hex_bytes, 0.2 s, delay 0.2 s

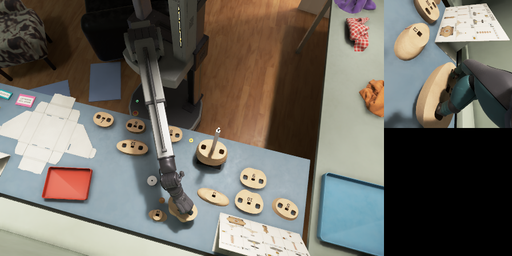R -43 1359 65, -22 94 -27, 80 1 -60, 40, tips 15 4 123, 16 85 123, 7 33 70, -8 29 64, -17 31 56. Base. Camera 2178, 0 94 34, 100 0 0

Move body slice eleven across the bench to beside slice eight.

83B7467DF8B38009B0BD2800800800800800800800800800800800800800800800800800800
